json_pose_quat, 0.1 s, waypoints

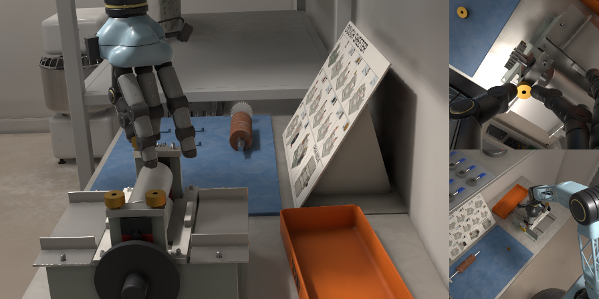R 648 -189 197, 1 1 -100, 63 -78 0, 18, tips 0 -22 175, 30 95 176, 0 19 177, -30 95 176. Camera 892 -1083 503, -12 93 -35, 99 11 -4
{"arm": {"position": [0.648, -0.189, 0.197], "rotation": [0.003, -0.943, -0.333, -0.005], "gripper": 0.018, "thumb": [0.000, -0.022, 0.175], "index": [0.030, 0.095, 0.176], "middle": [0.000, 0.019, 0.177], "ring": [-0.030, 0.095, 0.176]}}

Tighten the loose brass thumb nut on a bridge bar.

{"arm": {"position": [0.647, -0.189, 0.197], "rotation": [0.003, -0.977, -0.214, -0.003], "gripper": 0.004, "thumb": [0.000, -0.005, 0.168], "middle": [0.000, -0.008, 0.165], "ring": [-0.030, 0.094, 0.176]}}
